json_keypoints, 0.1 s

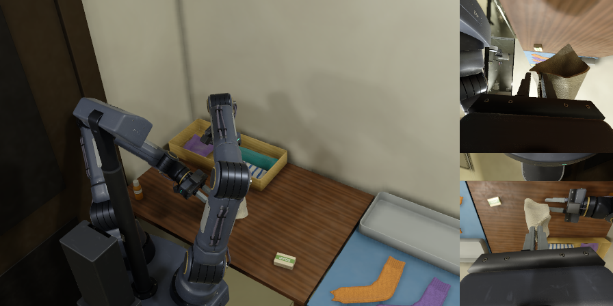R 363 -70 359, 0 0 -100, -8 100 0, 4. L 340 -22 166, 0 -91 -41, 100 0 0, 22. Base. Camera -607 -828 1376, 62 47 -63, 57 -82 -5
{"right": {"points": [363.1, -70.0, 478.7, 363.8, -82.5, 358.7, 361.8, -58.3, 358.6]}, "left": {"points": [340.0, 87.5, 214.9, 360.8, -22.0, 165.6, 318.5, -21.9, 165.7]}, "base": [0.0, 0.0, 0.000]}

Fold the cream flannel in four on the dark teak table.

{"right": {"points": [363.0, -70.0, 478.8, 363.7, -82.4, 358.8, 361.7, -58.5, 358.7]}, "left": {"points": [340.0, 84.1, 212.6, 360.8, -25.7, 164.1, 318.5, -25.5, 164.0]}}
